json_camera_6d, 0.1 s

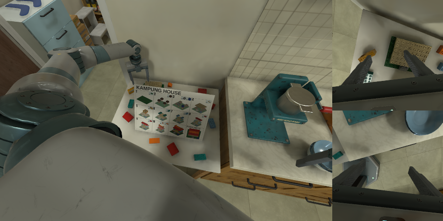R 516 213 442, 0 52 85, 83 48 -30, 128. L -182 -211 969, 0 52 85, 95 -26 16, 95. Base. Head 34 58. Camera 800, 0 -53 -85
{"right": {"position": [0.516, 0.213, 0.442], "rotation": [0.562, -0.704, 0.433, 0.827, 0.478, -0.297], "gripper": 0.128}, "left": {"position": [-0.182, -0.211, 0.969], "rotation": [-0.302, -0.813, 0.498, 0.953, -0.259, 0.156], "gripper": 0.095}, "base": [0.000, 0.000, 0.000], "head": [0.595, 1.015]}

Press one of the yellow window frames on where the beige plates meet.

{"right": {"position": [0.516, 0.213, 0.442], "rotation": [0.563, -0.704, 0.433, 0.827, 0.478, -0.296], "gripper": 0.128}, "left": {"position": [-0.238, -0.188, 0.961], "rotation": [-0.531, -0.720, 0.447, 0.847, -0.452, 0.279], "gripper": 0.079}, "base": [0.000, 0.000, 0.000], "head": [0.595, 1.015]}
